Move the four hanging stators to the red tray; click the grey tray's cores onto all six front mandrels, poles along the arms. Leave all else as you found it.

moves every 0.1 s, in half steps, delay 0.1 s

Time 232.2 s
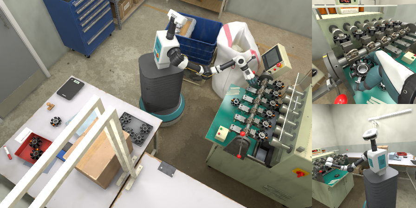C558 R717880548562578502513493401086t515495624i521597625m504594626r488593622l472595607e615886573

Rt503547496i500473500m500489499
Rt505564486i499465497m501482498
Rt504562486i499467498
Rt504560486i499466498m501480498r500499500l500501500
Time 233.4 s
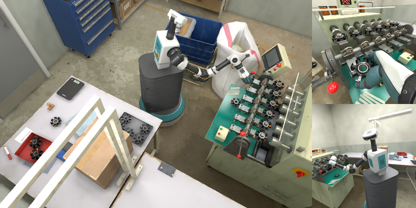C558 R700877552562578507520493402080t515501625i521596625m504596625r488590622l472591609e605897570

R451564512
R477586508
R494598502
R500602502
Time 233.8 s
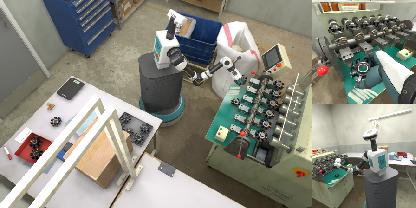C558 R692891554561578509523493403080t515501625i521596625m504596625r488590622l472591609e594907568

R512584497
R534554493
R547522490i499464498r500492500
R546502492
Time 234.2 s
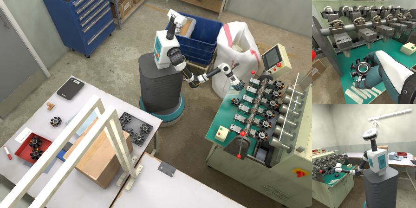C558 R697906553561579509523493403080t515501625i521596625m504596625r488589622l472591609e592909567

R530492494
R512490497t504559486m500478498r501504500
hold
Rr501502500
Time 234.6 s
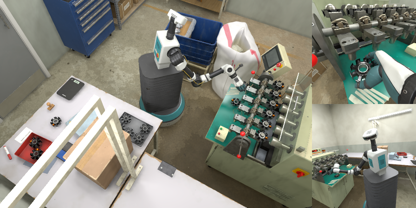C558 R703907551561579509523493403080t515501625i521596625m504596625r487588622l472591609e595907567

Rm501479498r501492500
Rt504558486r500492500
hold
R498494500t504559486r500498500
Rr500501500
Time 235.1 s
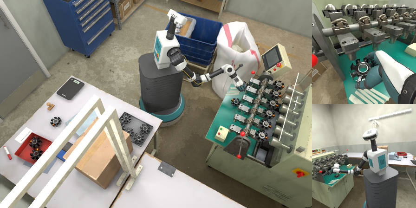C558 R703907551561579509523493403080t514500625i521596625m504596625r487587622l472591609e595907567

R500494500
R512494499t505559486r501496499
R526492496r501493499
R540492493r501496500
R543492490r500503500
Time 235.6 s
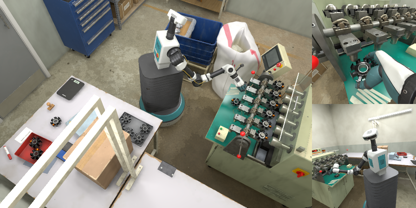C558 R706906551561579509523493403080t514500625i521595625m504596625r487587621l472591609e598904568

R541492491502500498500
R534490493r501498500
R518488497r501492500
R504482500
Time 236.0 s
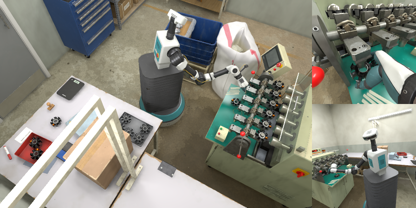C558 R715906549562578510523494403080t514501625i521596625m504596625r488588622l472591609e604899568

R496478502r500498500
R496478502t506559486r500502500
R496480500
R498482500r501497500
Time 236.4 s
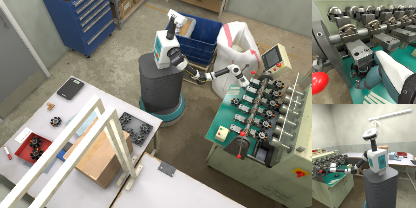C558 R715903549562578510523494403080t514501625i521596625m504596625r487588622l472591609e604898568

R498486500r501493500
hold
Rr501499500
Ri499464497r501502500
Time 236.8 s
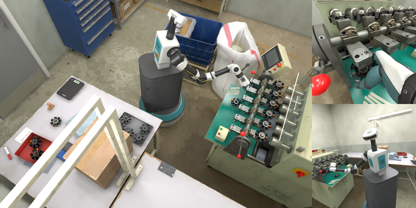C558 R715902549562578510523494403080t515500625i521595625m504595625r487587622l472591609e605898568

hold
R498488500r501495500
R498476500
R496464500r500493499
R496456502r500498500
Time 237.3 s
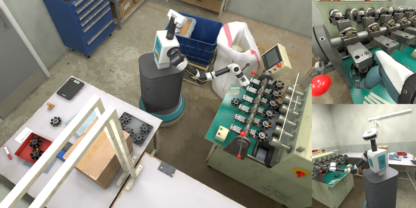C558 R715900549562578510523494403080t515500625i521595625m504595625r488587622l472591609e605897568

R498458502502500502500r500501500
R498462500502500504500t505559486r500504500
R498468500502498506500r501497500
R496460500504500506500r501493499
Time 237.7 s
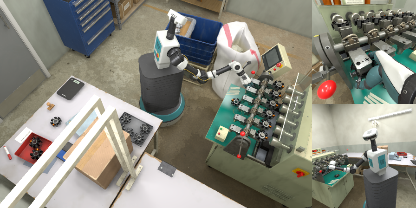C558 R715895549560580511523496403080t513500624i521595625m504595625r487589622l472591609e608894569

R496458500t507560485i500465498m501481498
R494458501
hold
R492462499500498498500
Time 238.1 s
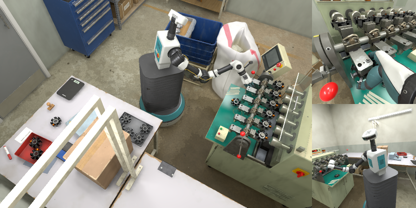C558 R715894549557581512523498403080t509500624i521595625m503596625r487589622l472591609e609893569

hold
hold
R492474501498498496500
R492486501496498494500
